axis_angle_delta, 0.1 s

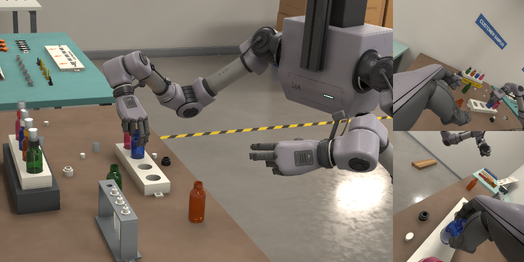R 471 -342 90, -4 1 -100, 17 98 0, 34, tips 15 21 124, 23 70 125, 5 69 125, -12 43 56, -28 40 50. L 501 203 251, -26 -90 -34, -96 27 0, 62, tips 15 -9 125, 24 -85 125, 5 -86 125, -11 -40 66, -27 -37 60. Base. Camera 1552 1077 787, -64 -69 -35, -74 67 5

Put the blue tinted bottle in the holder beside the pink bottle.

right position: 0.0 0.0 -0.5; rotation: 0.68 0.73 0.05 0.1; gripper: 1.9; thumb: 0.1 1.4 -0.3; index: -0.1 -0.9 -0.2; middle: 0.0 -0.5 -0.2; ring: 0.0 0.0 0.0; little: 0.0 0.0 0.0
left position: 0.0 0.0 0.0; gripper: 6.2; thumb: 0.0 0.0 0.0; index: 0.0 0.0 0.0; middle: 0.0 0.0 0.0; ring: 0.0 0.0 0.0; little: 0.0 0.0 0.0
base: 0.0 0.0 0.0
